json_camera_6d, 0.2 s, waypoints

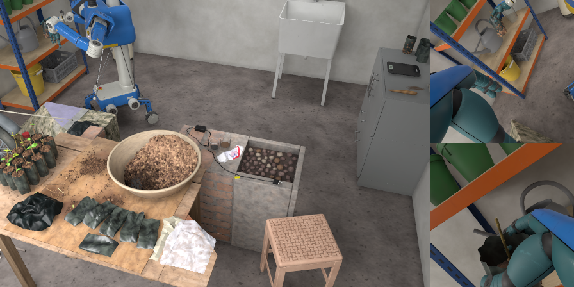R -1482 -1031 3311, -58 68 -44, -80 -38 47, 53, tips 15 15 124, 21 85 126, 4 80 125. L -1151 -724 2772, 0 77 63, 64 49 -60, 96, tips 15 12 123, 21 -106 124, 4 -106 125. Base. Camera 2137, 0 -77 -63
{"right": {"position": [-1.482, -1.031, 3.311], "rotation": [-0.151, -0.620, -0.770, -0.797, -0.384, 0.466], "gripper": 0.053, "thumb": [0.015, 0.015, 0.124], "index": [0.021, 0.085, 0.126], "middle": [0.004, 0.080, 0.125]}, "left": {"position": [-1.151, -0.724, 2.772], "rotation": [0.771, -0.401, 0.494, 0.637, 0.489, -0.596], "gripper": 0.096, "thumb": [0.015, 0.012, 0.123], "index": [0.021, -0.106, 0.124], "middle": [0.004, -0.106, 0.125]}, "base": [0.000, 0.000, 0.000]}

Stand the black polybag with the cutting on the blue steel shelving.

{"right": {"position": [-1.497, -0.990, 3.314], "rotation": [-0.171, -0.630, -0.758, -0.736, -0.430, 0.524], "gripper": 0.038, "thumb": [0.016, 0.023, 0.123], "index": [0.021, 0.085, 0.126], "middle": [0.004, 0.071, 0.123]}, "left": {"position": [-1.151, -0.724, 2.772], "rotation": [0.771, -0.401, 0.494, 0.637, 0.490, -0.596], "gripper": 0.096, "thumb": [0.015, 0.012, 0.123], "index": [0.021, -0.106, 0.124], "middle": [0.004, -0.106, 0.125]}, "base": [0.000, 0.000, 0.000]}
